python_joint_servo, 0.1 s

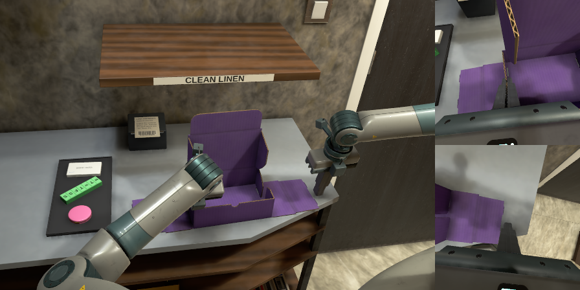R joints 94 49 -105 111 -105 75 -104, 609 -285 20, 20 -6 -98, -18 -98 3, 0. L joints 62 28 -67 107 42 -88 57, 689 87 19, 51 -10 -86, -18 -98 0, 2. Torso joints 664. Base. Camera -70 409 827, 72 -37 -59, -42 -90 6
right.servo_j([1.633, 0.855, -1.841, 1.942, -1.829, 1.318, -1.823])
right.gripper.move(0.000)
left.servo_j([1.083, 0.489, -1.171, 1.867, 0.729, -1.543, 1.002])
left.gripper.move(0.002)
torso.move(0.664)
base.move(0.000, 0.000, 0.000)

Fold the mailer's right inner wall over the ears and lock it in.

right.servo_j([1.619, 0.820, -1.840, 1.928, -1.839, 1.320, -1.798])
left.servo_j([1.061, 0.491, -1.183, 1.855, 0.714, -1.520, 1.001])
left.gripper.move(0.000)
torso.move(0.663)
